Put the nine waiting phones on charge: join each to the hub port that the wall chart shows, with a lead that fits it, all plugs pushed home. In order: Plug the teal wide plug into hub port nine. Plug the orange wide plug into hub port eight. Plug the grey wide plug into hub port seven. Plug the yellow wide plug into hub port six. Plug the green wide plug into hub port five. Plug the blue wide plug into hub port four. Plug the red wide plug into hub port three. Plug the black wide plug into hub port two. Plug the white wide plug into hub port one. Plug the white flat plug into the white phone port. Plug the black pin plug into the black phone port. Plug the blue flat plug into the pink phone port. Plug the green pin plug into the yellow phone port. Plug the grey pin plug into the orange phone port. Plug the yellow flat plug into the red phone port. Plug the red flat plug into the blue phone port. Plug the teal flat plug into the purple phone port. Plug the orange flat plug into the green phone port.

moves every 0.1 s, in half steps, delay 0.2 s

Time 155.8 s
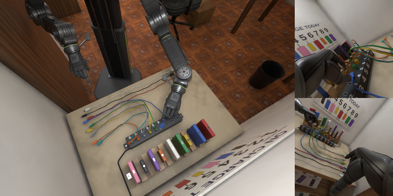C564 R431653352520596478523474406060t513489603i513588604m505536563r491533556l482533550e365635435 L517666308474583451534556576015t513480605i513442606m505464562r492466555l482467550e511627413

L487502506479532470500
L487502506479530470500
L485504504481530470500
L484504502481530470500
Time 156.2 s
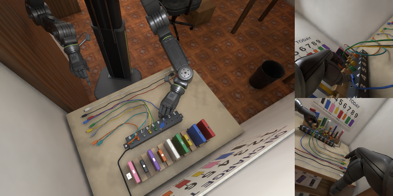C564 R431653352520596478523474406060t513489603i513588604m505536563r491533556l482533550e365635435 L515666308479581445557556561015t513480605i513442606m505464562r492466555l482467550e512626411

L485506500481530470500
L485510498481530470500
L486512496481530470500
L487510497485524475500
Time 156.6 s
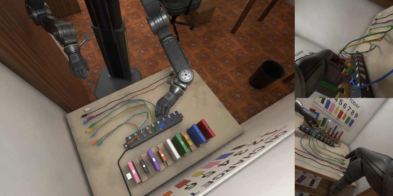C564 R431653352520596478523474406060t513489603i513588604m505536563r491533556l482533550e365635435 L513667308483578439575550543015t513480605i513442606m505464562r492466555l482467550e512625409

L491506498
L496500501496506495500
hold
hold
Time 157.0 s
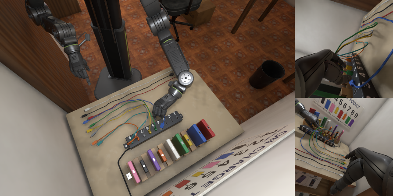C564 R431653352520596478523474406060t513489603i513588604m505536563r491533556l482533550e365635435 L511669307485575435586542529015t513480605i513442606m505464562r492466555l482467550e512624405

hold
L501500498499510488500
L505500495497518476500
L506500492495526466500
L508500492496528464500
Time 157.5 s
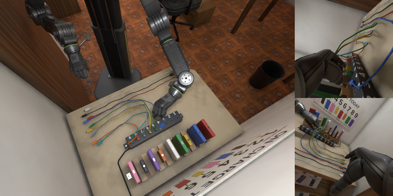C564 R431653352520596478523474406060t513489603i513588604m505536563r491533556l482533550e365635435 L511669307485575435587541527015t513480605i513442606m505464562r492466555l482467550e512624405

L509500493496530464500
L509500493497528466500
L507502494497528466500
L506502492496528464500
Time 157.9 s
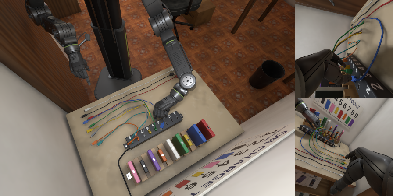C564 R431653352520596478523474406060t513489603i513588604m505536563r491533556l482533550e365635435 L513670305489575435596524512015t513480605i513442606m505464562r492466555l482467550e515620400

L508504492496530464500
L508506492496528464500
L506514490498526469500
L504522491497520474500
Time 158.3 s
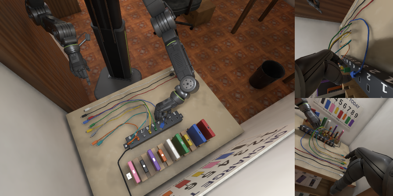C564 R431653352520596478523474406060t513489603i513588604m505536563r491533556l482533550e365635436 L514670303494575434600503495015t513480605i513442606m505464562r492466555l482467550e517617396

L502528493
L499528498500506492500
L498518501
L499510502
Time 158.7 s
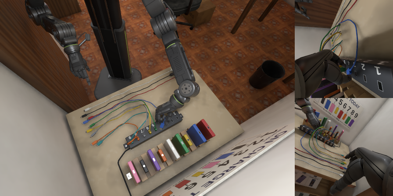C564 R431653352520596478523474406060t513489603i513588604m505536563r491533556l482533550e365635436 L516674301497575434598487482015t513480605i513442606m505464562r492466555l482467550e516614390

hold
Lt500493500i501506500
hold
Li501506500
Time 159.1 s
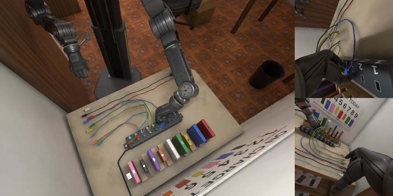C564 R431652352520595478523474406060t513489603i513588604m505536563r491533556l482533550e365635435 L515675301497575433597487481014t513480605i512443605m505464562r492466555l482467550e515613388

Lt500494500i501508500
Lt500494499
Lt500497499i501506499
Lt501493497i502511496m500500499r500500499l500500499
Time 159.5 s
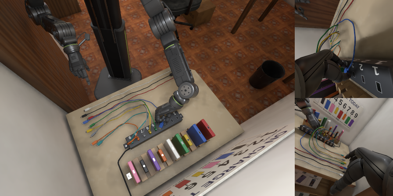C564 R431652352520595478523474406060t513489603i513588604m505536563r491533556l482533550e365635435 L515675301497575433597487481007t513473605i512445606m505464562r492466555l482467550e515613388

Lt501488496i503516494m500500497r500500497l500500498
L502506499t501487496i503518494
L502498501m500500497l501500498
L505488503m500500497r500500498l501500498
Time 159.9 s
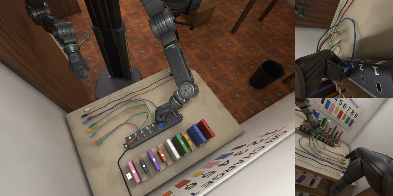C564 R431652352520595478523474406060t513489603i513588604m505536563r491533556l482533550e365635435 L515675301497575434597487481004t513471604i512446606m505464561r492466554l482467549e515613388

L506476507t501488496r500500498
L503472510t500489496i502513495m500500497r500500498l500500498
L501476510t500493498i501509497r500500498l500500498
Lt500494498i501507498m500500498
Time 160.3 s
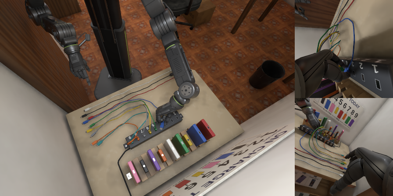C564 R432653352520596478523474406060t513489603i513588604m505536563r491533556l482533550e365635435 L516674301497575434597486481004t513472605i513448606m505463557r492466551l483467547e516613390

Lt500493498m500499499r500499499l500499499
hold
Ll500499500
L499496502501498502500t500491497i501509497r499499500l500499500
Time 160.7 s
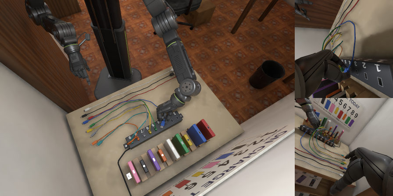C564 R431653352520595478523474406060t513489603i513588604m505536563r491533556l482533550e365635436 L516672302498575434597486481005t513473605i513448606m506463555r492466549l482467545e517614392

L501486504505490509500t501490497i502510497r499499499l500499499
L504476505511480518500m500500499
L505472505516474527500r500499499
L505474503519470530500r500499499l500500499
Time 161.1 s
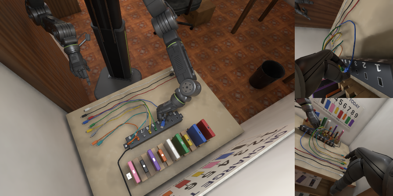C564 R431653352520596478523474406060t513489603i513588604m505536563r491533556l482533550e365635436 L516671302498575434598488482005t513472604i513448606m506462555r491465549l482466545e518614392

L504480501519470530500
L502484499519468530500
L500488500519470530500
L500490500519468530500
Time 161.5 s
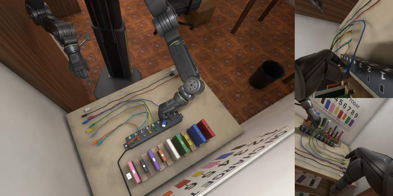C564 R431653352520596478523474406060t513489603i513588604m505536563r491533556l482533550e365635435 L518667303495581442600505498005t513472604i513448606m506462554r491464548l482465543e518613392

L500492500519470530500
L500492500519470530500
L500492500519470530500
L498494501518468528500
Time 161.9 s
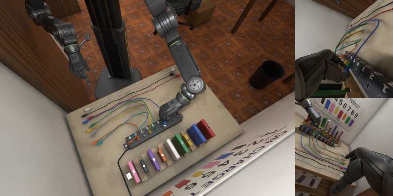C564 R431653352520596478523474406060t513489603i513588604m505536563r491533556l482533550e365635435 L518666302490586450596521518005t513472604i513448606m506462554r491464548l482465543e518613391

L498496499518468528500
L498496499519468530500
L499496498519470530500
L499496498519470530500
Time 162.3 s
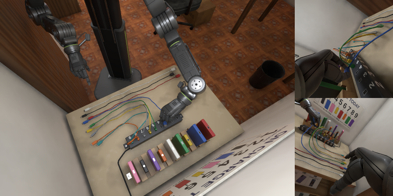C564 R431653352520596478523474406060t513489603i513588604m505536563r491533556l482533550e365635435 L518666302483589458586534538005t513472604i513448606m506462554r491464548l482465543e517614391

L500496500518468528500
L498496501518468528500
L500496500517468531500
L500498500517470531500
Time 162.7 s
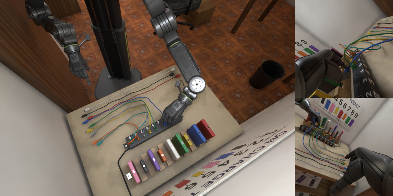C564 R431653352520596478523474406060t513489603i513588604m505536563r491533556l482533550e365635435 L518666302474590465571542557005t513472604i513448606m506462554r491464548l482465543e516614392

L500496500517470531500
L498498501519470530500
L498496501519468530500
L500498500519468530500
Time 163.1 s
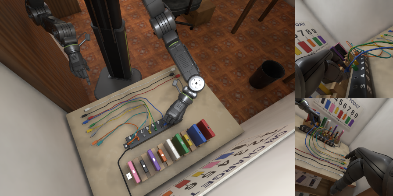C564 R431653352520596478523474406060t513489603i513588604m505536563r491533556l482533550e365635436 L518665301465588469551546573005t513472604i513448606m506462554r491464548l482465543e515616393

L500498500519468530500
L500496500518470528500
L498498501518470528500e500508516
L498498501519470530500
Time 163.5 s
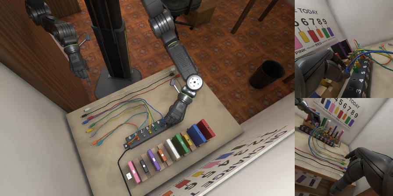C564 R431653352520596478523474406060t513489603i513588604m505536563r491533556l482533550e365635435 L517665301455584471528544585005t513472604i513448606m506462554r491464548l482465543e514618395

L498498501519468530500
L498500501519468530500
L498500501519468530500
L498502501519470530500t502489497i501511497m500500499r500500499
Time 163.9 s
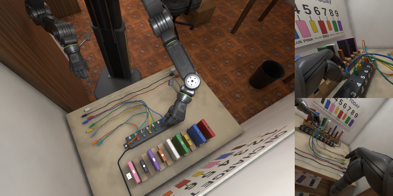C564 R431653352520596478523474406060t513489603i513588604m505536563r491533556l482533550e365635436 L517665301445579472505536593005t513472604i513448606m506462554r491464548l482465543e514620398

L498502501519470530500t502490497i501510497
L496504501519470530500
L494508502518468528500t500491497
L494512500518468528500
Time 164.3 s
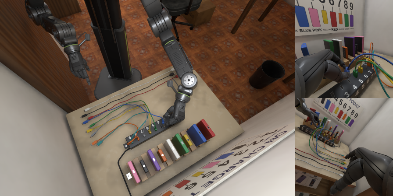C564 R431653352520596478523474406060t513489603i513588604m505536563r491533556l482533550e365635436 L517665300437572470482524595005t514472604i513448606m506462553r491464547l482465543e513621401

L491518498516468529500
L491522498516472529500
L492518500512480520500
hold
